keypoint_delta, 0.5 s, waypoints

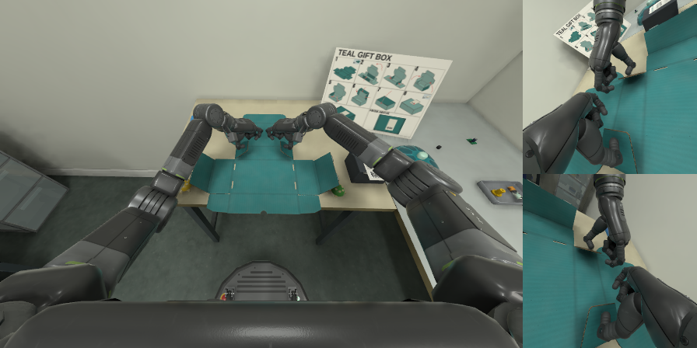R 68 512 505, -10 99 7, -81 -12 57, 29, tips 16 16 107, 16 77 107, 6 43 74, -10 40 66, -21 39 59. L -46 512 505, 10 99 7, -82 12 -56, 29, tips 16 -16 107, 16 -77 107, 6 -44 74, -10 -40 66, -21 -39 60. Base. Head 0 52. Camera 556, 0 82 57, 100 0 0

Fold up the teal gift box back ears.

R500503499496499503503500498t499501499i500500500m500500501r500500500l500500500 L499501500504499502497500497t499499500i500500500m500500501r500500500l500500500
